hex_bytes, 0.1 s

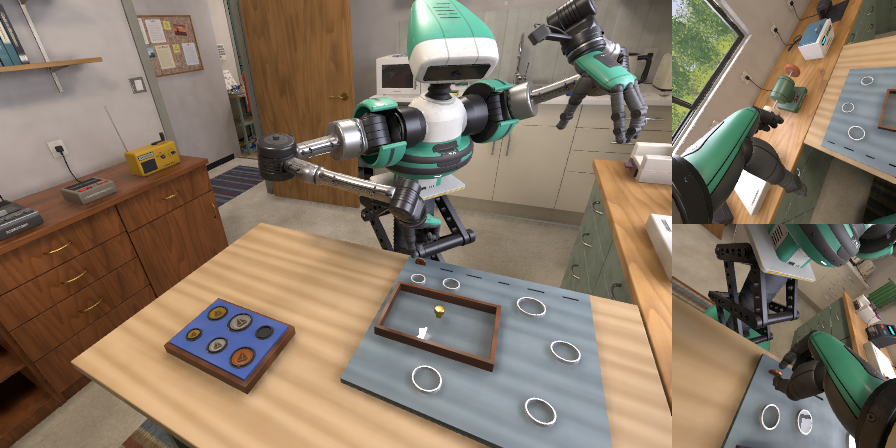R 166 499 717, 3 100 0, 53 -2 85, 5, tips 15 33 124, 15 61 125, 6 44 75, -10 41 66, -22 39 60. L 478 201 654, 0 100 0, -40 0 92, 96, tips 15 12 123, 21 -106 124, 4 -106 125, -13 -107 122, -28 -104 102. Base. Camera 564, -4 49 87, 100 8 0

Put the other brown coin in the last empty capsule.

7D682A8218068167CAF25800800800800800800800800800800800800800800800800800800800800800000800800800800800800800800800800800800800800800800800800
